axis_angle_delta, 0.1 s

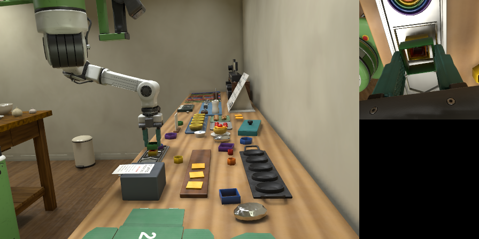R 496 302 59, 0 0 -100, 100 6 0, 42. Base. Camera 779 -837 386, -14 97 -20, 99 13 -6

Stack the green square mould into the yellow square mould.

position: -0.3 0.2 -0.4; rotation: 0.01 0.01 -1.00 3.3; gripper: 3.7
base: 0.0 0.0 0.0
